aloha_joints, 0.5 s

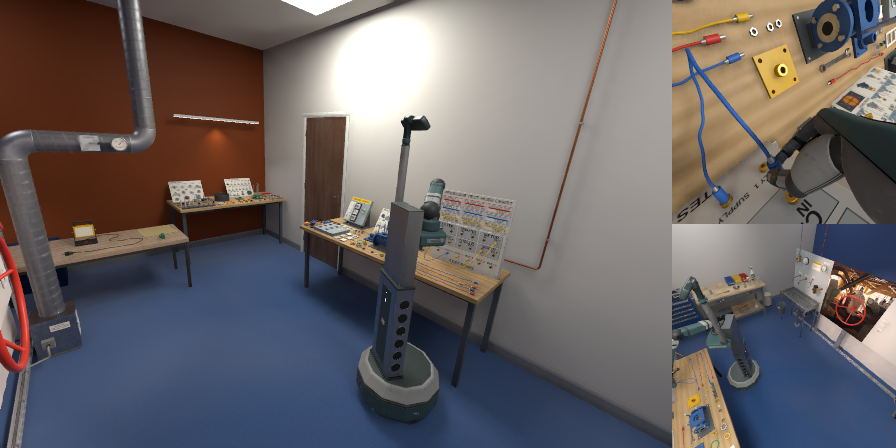R joints -52 63 80 14 -82, 474 486 971, 62 -17 -77, -42 75 -51, 2, tips 16 35 124, 17 60 125, 6 45 62. Torso joints 855. Base. Camera -883 -1442 1711, 24 93 -28, 97 -23 5
[-0.914, 1.107, 1.392, 0.237, -1.435, 0.02, 0.016, 0.035, 0.124, 0.017, 0.060, 0.125, 0.006, 0.045, 0.062, 0.855, 0.000, 0.000, 0.000]

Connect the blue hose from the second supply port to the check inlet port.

[-0.909, 1.143, 1.329, 0.257, -1.440, 0.00, 0.017, 0.042, 0.122, 0.017, 0.051, 0.122, 0.006, 0.045, 0.062, 0.855, 0.000, 0.000, 0.000]
